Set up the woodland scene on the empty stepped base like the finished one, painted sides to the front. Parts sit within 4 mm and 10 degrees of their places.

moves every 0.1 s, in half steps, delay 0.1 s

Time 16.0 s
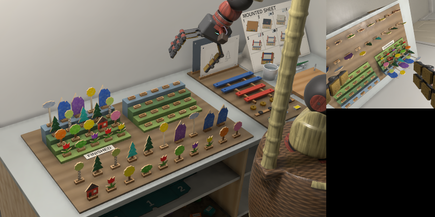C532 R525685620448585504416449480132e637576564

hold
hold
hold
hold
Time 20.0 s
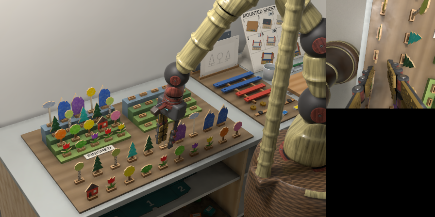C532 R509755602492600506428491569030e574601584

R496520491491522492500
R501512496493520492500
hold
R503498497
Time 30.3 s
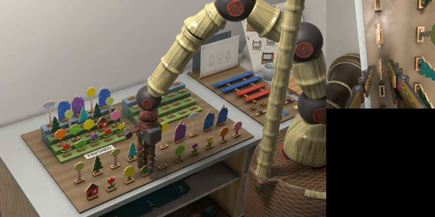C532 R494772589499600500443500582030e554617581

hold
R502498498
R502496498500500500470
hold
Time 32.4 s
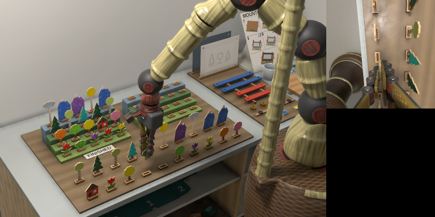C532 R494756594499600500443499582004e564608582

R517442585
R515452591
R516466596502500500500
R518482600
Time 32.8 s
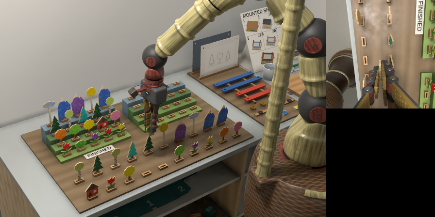C532 R497744612499600499443500582004e571603589

R517498602
R518514600
R516526597
R514536595
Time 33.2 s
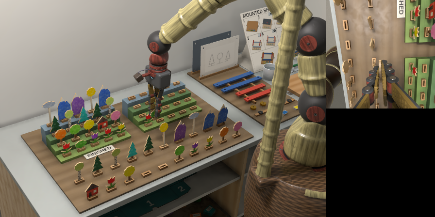C532 R501743634499600499443500582004e572605599

R513542593
R514548589
R515550585
R514550579
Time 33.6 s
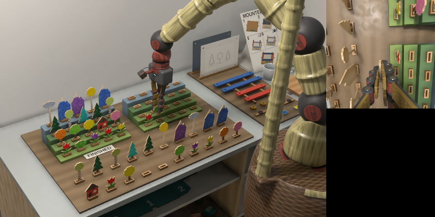C532 R504752655499600499443500582004e568612611

R509546561
R508542540
R506532520
R503520507
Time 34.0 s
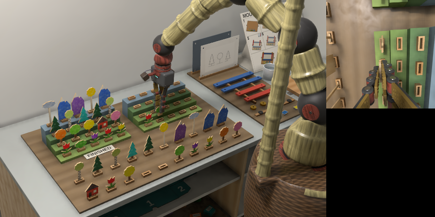C532 R506763669499600500443500582004e565620621

R502508500
hold
hold
hold
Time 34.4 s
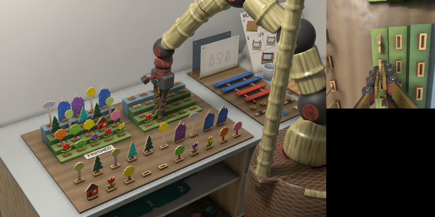C532 R506766670499600501443499582004e564622622

R502506500
R502514500
R502516498
R502512498
R502508498
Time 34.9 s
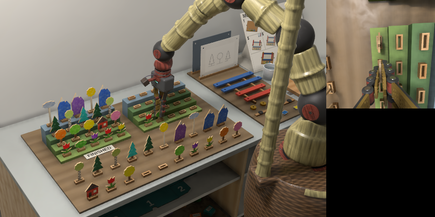C532 R506769670499600500443499582004e563624623

R502502498
R502498498500506500500
R502498498500512500500
hold
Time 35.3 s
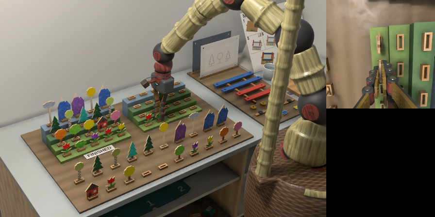C532 R506771670499600500444499583004e562625624

R502498498500504502500
hold
hold
R502498498500502500514
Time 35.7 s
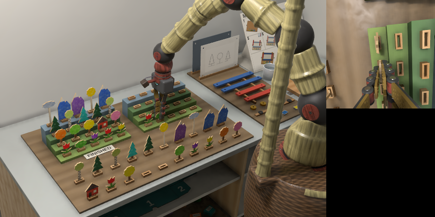C532 R506771670499600500447499585004e562625624

hold
hold
hold
hold
hold
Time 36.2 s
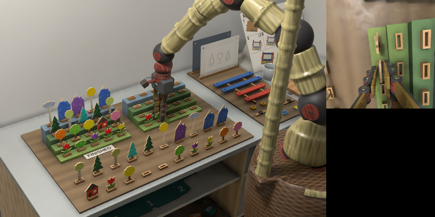C532 R506771670499600500448499585017e562625624

R502494500500500500510
R502484500
R500468500
R500442500502498502500
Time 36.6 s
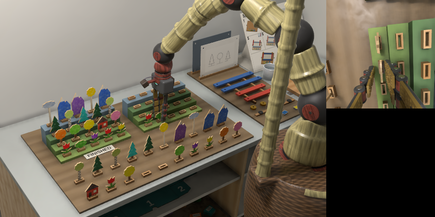C532 R506771670500600500448500585028e563625624

R508424491
R518414475500498500500
R529416459
R539428441
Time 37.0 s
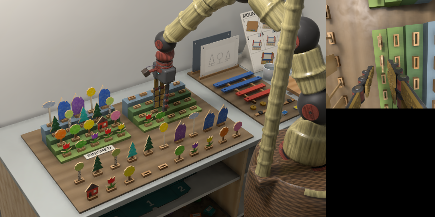C532 R507756668498600501447499585030e569616618

R548444428498498498500
R554464418
R557480414498498500500
R558494412
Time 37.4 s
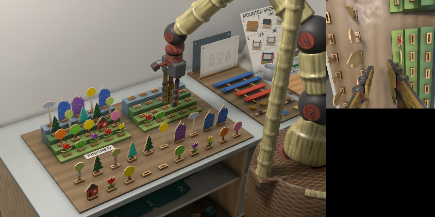C532 R516744653499600501446499584030e579604607

R559506414498498498500
R557520416
R554532419500498500500
R548544426
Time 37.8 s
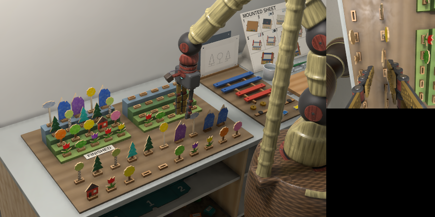C532 R528746635499600501445499583030e587598597

R544552438498498500500
R532554458
R520550476
R509536488
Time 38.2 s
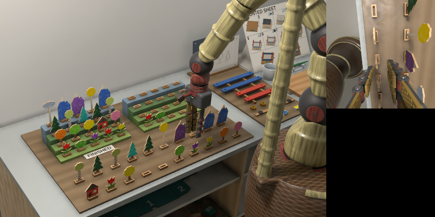C532 R537757622499600501443499582030e586600594

R506522493
R503506497500498500500
R502498498
hold
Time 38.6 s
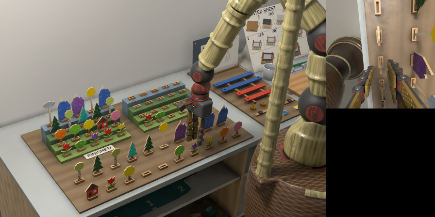C532 R538763620499600500443499582030e583603595

hold
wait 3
R502498500
hold
hold
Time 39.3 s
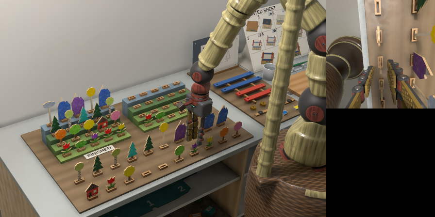C532 R538763620499600500443499582030e583603596

hold
R503506497
R503516497
R503526497
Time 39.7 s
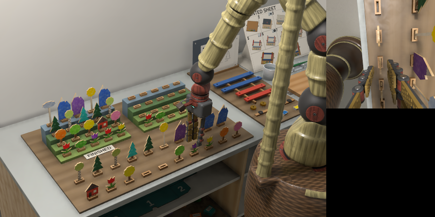C532 R538765620499600500443499582030e582603596

R502530498
R502524498
R504514499
hold
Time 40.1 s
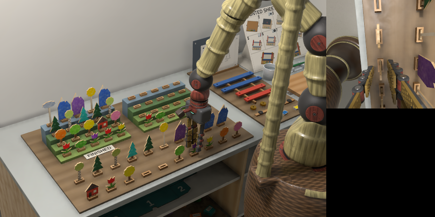C532 R538771620500600500443500582030e578607598

R502498498
hold
R502496498500500500470
hold
hold
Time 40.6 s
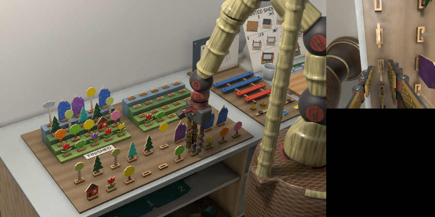C532 R538771620500600500443500582030e577607598

hold
hold
hold
hold
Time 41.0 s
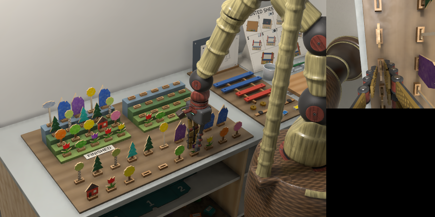C532 R538771620500600500443500582011e577607598

hold
hold
hold
R502490498
